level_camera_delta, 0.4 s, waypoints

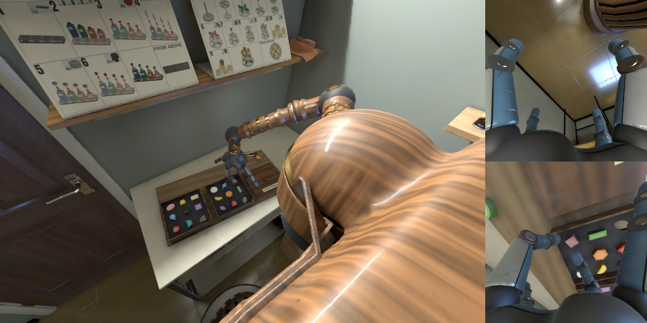R -40 776 621, 0 100 0, -58 0 -81, 39, tips 0 -29 179, 144 0 160, 0 29 179, -144 0 159. L -457 591 -491, 0 100 0, 68 0 73, 195, tips 0 110 179, 110 0 179, 0 -110 179, -110 0 179. Base. Head -47 47. Camera 855, 0 73 68, 100 0 0

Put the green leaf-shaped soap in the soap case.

R532499643500453500501t500499500i502500498m500501499r498500498 L500500501500500500500 E500500
